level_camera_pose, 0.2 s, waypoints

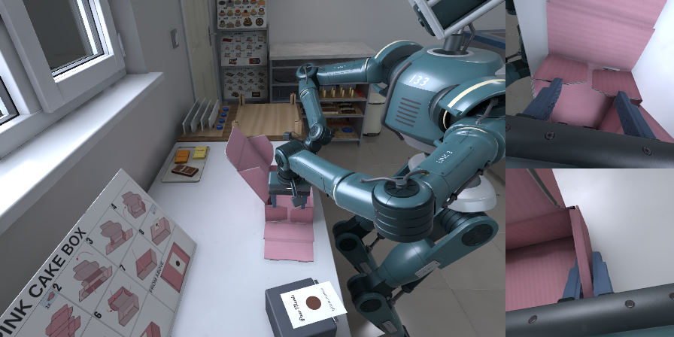R 89 615 896, -57 82 6, 10 0 99, 9. L 83 564 677, 3 96 28, -99 0 12, 73. Base. Camera 641, -2 54 84, 100 4 0
R522654474443582506510500599009 L521641419503596528401500512073 B500500500

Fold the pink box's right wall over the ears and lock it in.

R522657475442581506510500600009 L521644419505596526401502512074
